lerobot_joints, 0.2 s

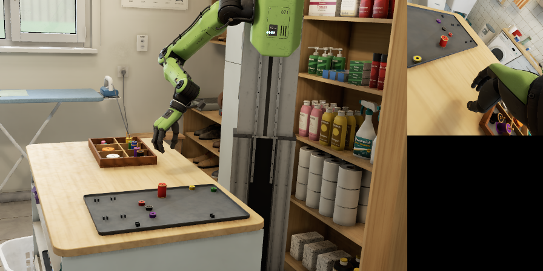R joints -39 43 124 -73 76, 248 -372 100, -13 1 -99, 69 -72 -10, 34, tips 15 23 124, 24 72 126, 7 71 125, -10 40 66. Torso joints 926. Base. Camera 1972 -165 574, -97 -4 -24, -6 100 5
{"j1.pos": -39.5, "j2.pos": 42.9, "j3.pos": 124.3, "j4.pos": -73.2, "j5.pos": 75.8, "grip.pos": 35, "thumb_x.pos": 15.0, "thumb_y.pos": 22.6, "thumb_z.pos": 124.3, "index_x.pos": 23.9, "index_y.pos": 71.6, "index_z.pos": 125.8, "middle_x.pos": 6.8, "middle_y.pos": 71.5, "middle_z.pos": 125.4, "ring_x.pos": -9.9, "ring_y.pos": 40.5, "ring_z.pos": 65.6, "t1.pos": 926.3, "forward.pos": 0.0, "left.pos": 0.0, "turn_left.pos": 0.0}

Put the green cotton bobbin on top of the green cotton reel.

{"j1.pos": -33.3, "j2.pos": 33.9, "j3.pos": 123.4, "j4.pos": -67.4, "j5.pos": 56.3, "grip.pos": 35, "thumb_x.pos": 15.1, "thumb_y.pos": 22.8, "thumb_z.pos": 124.4, "index_x.pos": 23.9, "index_y.pos": 70.9, "index_z.pos": 125.9, "middle_x.pos": 6.9, "middle_y.pos": 71.8, "middle_z.pos": 125.4, "ring_x.pos": -9.9, "ring_y.pos": 40.7, "ring_z.pos": 65.7, "t1.pos": 926.3, "forward.pos": 0.0, "left.pos": 0.0, "turn_left.pos": 0.0}
